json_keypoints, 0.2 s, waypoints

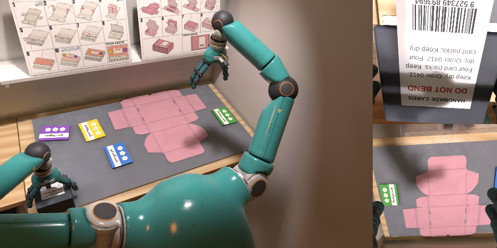R 438 -277 401, 0 0 -100, 0 100 0, 126, tips 0 -75 146, 12 74 147, -12 74 147. L 371 355 69, -1 0 -100, 2 -100 0, 126, tips 0 79 143, 12 -78 144, -12 -78 144. Base. Camera -293 276 1024, 60 -40 -69, -44 -89 13
{"right": {"points": [438.4, -277.3, 521.1, 438.2, -350.4, 401.1, 438.1, -204.3, 401.1], "thumb": [0.0, -74.9, 145.6], "index": [11.5, 73.6, 146.7], "middle": [-11.5, 73.6, 146.7]}, "left": {"points": [371.5, 355.1, 188.6, 372.0, 282.5, 68.4, 369.6, 428.5, 68.9], "thumb": [0.0, 79.1, 142.8], "index": [11.5, -78.0, 144.3], "middle": [-11.5, -77.5, 144.5]}, "base": [0.0, 0.0, 0.000]}

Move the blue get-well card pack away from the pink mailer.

{"right": {"points": [438.4, -277.3, 521.1, 438.2, -350.4, 401.2, 438.1, -204.3, 401.1]}, "left": {"points": [371.5, 355.1, 198.6, 372.0, 282.5, 78.4, 369.6, 428.5, 78.9], "thumb": [0.0, 82.1, 141.8], "index": [11.5, -81.0, 142.3], "middle": [-11.5, -80.5, 142.5]}, "base": [-0.1, 0.0, 0.000]}
